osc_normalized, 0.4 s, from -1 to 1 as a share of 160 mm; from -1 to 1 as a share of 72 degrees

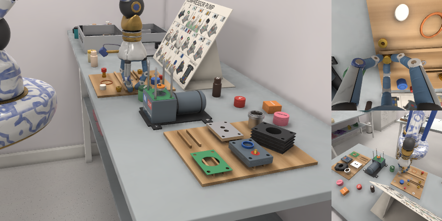R 446 -97 23, 0 0 -100, 84 55 0, 18, tips 0 -18 147, 17 10 147, -12 7 147. Base. Camera -198 -958 406, 62 67 -40, 74 -67 3

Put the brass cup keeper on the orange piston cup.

[0.001, 0.002, 0.145, 0.000, 0.000, 0.000, 0.98, 0.000, 0.036, -0.016, -0.039, -0.023, -0.028, 0.039, -0.022, -0.023, 0.000, 0.000, 0.000]
